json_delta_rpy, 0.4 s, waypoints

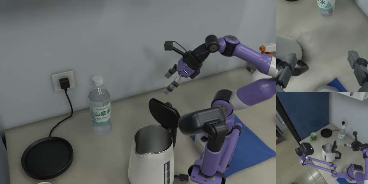R 199 48 265, 60 16 -78, 23 -97 -2, 82. Camera 3 816 846, 28 -74 -62, -93 -36 1

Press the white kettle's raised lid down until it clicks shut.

{"arm": {"position": {"x": -4.5, "y": 9.0, "z": 3.0}, "rotation": {"roll": 1.1, "pitch": 1.5, "yaw": 1.5}, "grip": 0.51}}
